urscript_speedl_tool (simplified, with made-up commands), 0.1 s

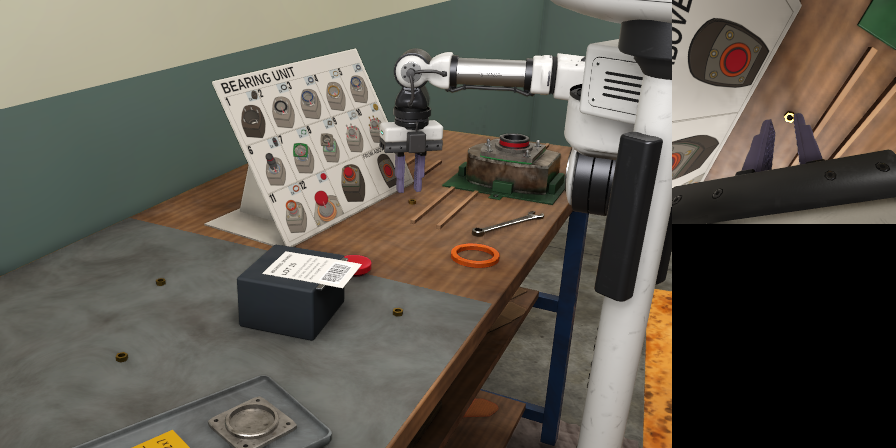R 142 473 1360, 0 100 0, 98 0 18, 24. Base. Camera 1360, 0 38 93, 100 0 0

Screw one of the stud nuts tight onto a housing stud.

speedl(in_tool([-0.004, 0.020, 0.060, 0.00, 0.00, 0.00]), a=5)
rq_move(200)
set_base([0.000, 0.000, 0.00])
